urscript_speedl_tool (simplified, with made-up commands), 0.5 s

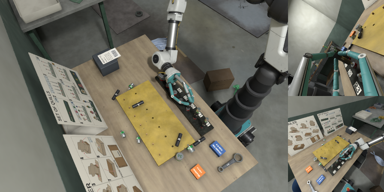R 187 846 448, 45 3 -89, -2 100 2, 13, tips 0 -11 198, 11 7 199, -12 7 199. Base. Camera 946, -3 87 50, 100 4 0

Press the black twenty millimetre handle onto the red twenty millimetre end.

speedl(in_tool([-0.002, 0.025, 0.002, 0.00, 0.00, 0.00]), a=5)
rq_move(255)
set_thumb([0.000, -0.002, 0.001])
set_index([-0.002, 0.003, 0.000])
set_middle([0.000, 0.000, 0.000])
set_base([0.000, 0.000, 0.000])
